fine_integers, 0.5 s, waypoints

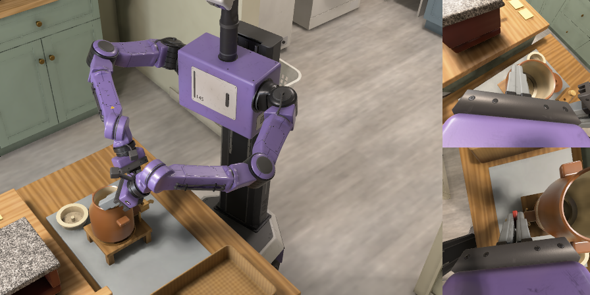R 561 46 184, 11 49 -86, 97 -23 0, 9. L 711 51 240, 41 -65 -64, -85 -53 0, 0. Base. Camera 1444 995 1498, -60 -44 -66, -60 80 2
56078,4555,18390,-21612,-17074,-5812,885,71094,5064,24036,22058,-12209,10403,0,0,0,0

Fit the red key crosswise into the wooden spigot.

56352,4626,17523,-21552,-17145,-5800,0,71311,4994,22924,22123,-12210,10272,0,-15,0,0
